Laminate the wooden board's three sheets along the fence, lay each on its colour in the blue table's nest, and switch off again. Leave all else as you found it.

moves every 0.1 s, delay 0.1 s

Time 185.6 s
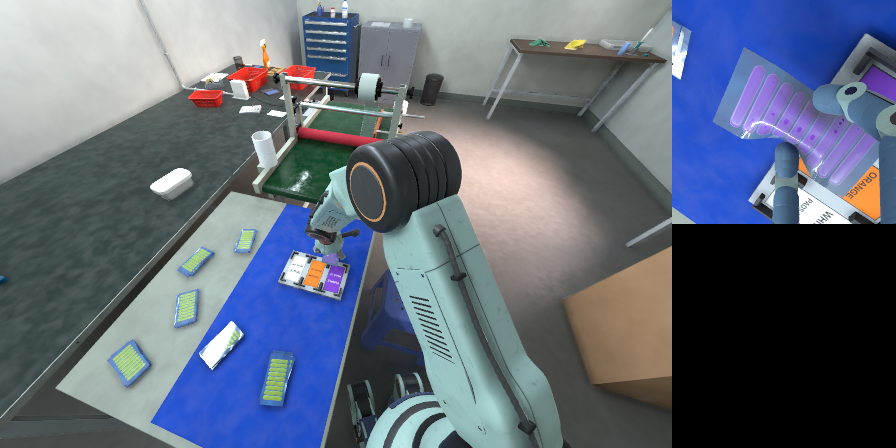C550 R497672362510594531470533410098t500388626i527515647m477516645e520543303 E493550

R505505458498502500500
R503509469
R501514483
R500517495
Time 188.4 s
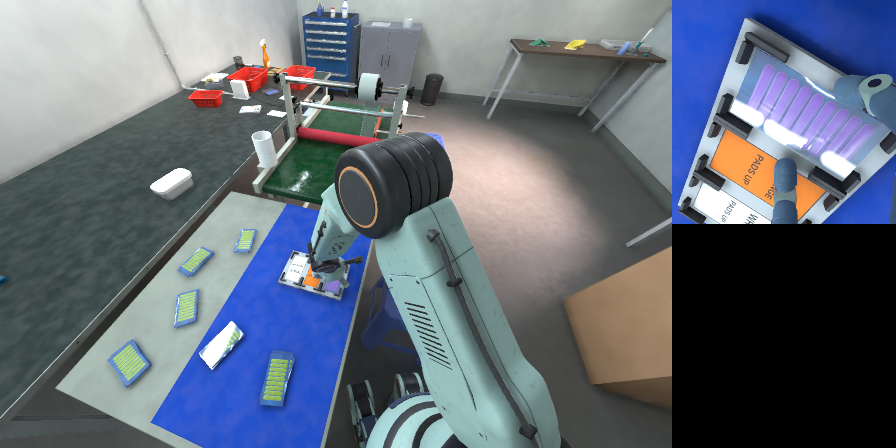C550 R499681344511595529468531410117t500388626i538521646m463523645e516542301 E493550

Rm501498501
hold
hold
hold
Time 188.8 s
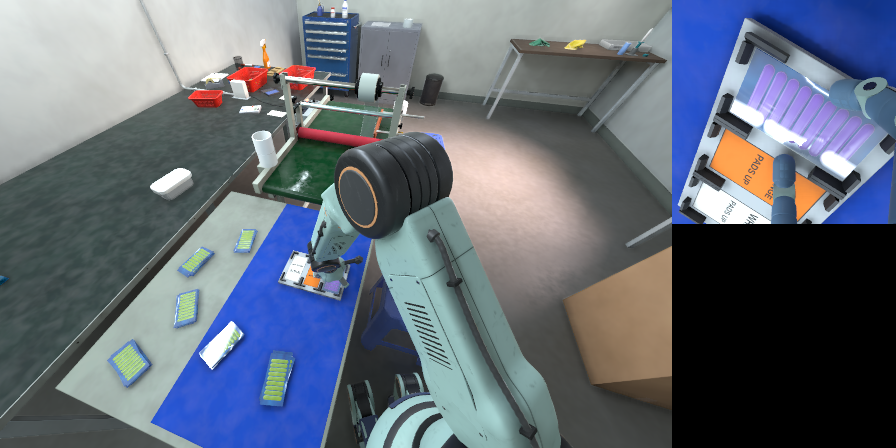C550 R499681344511595529468531410114t500388626i536521646m464521646e516542301 E493550

hold
hold
hold
hold
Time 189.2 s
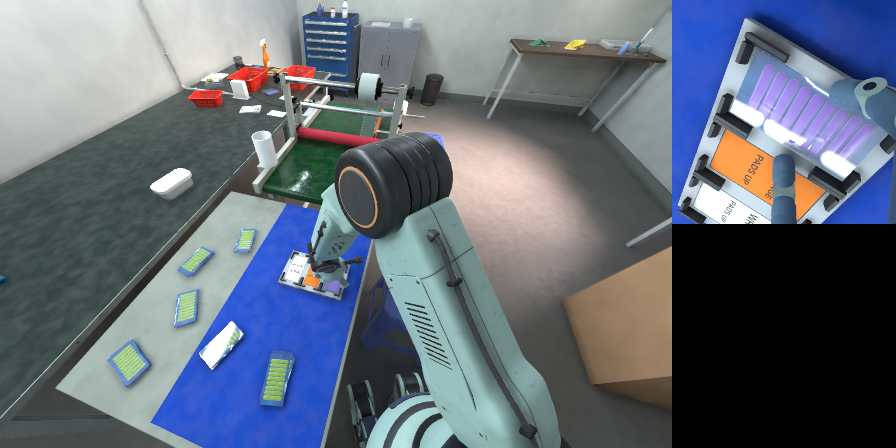C550 R499681344511595529468531410114t500388626i536521646m464521646e516542301 E493550

hold
hold
hold
hold
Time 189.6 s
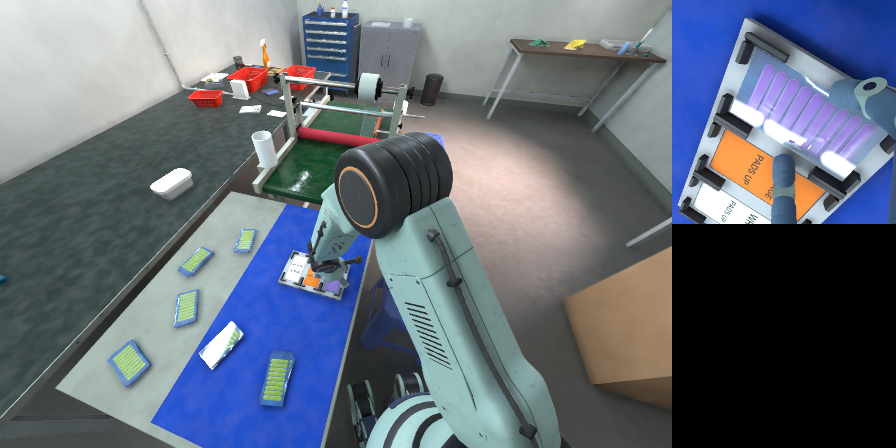C550 R499681344511595529468531410114t500388626i536521646m464521646e516542301 E493550

hold
hold
hold
hold
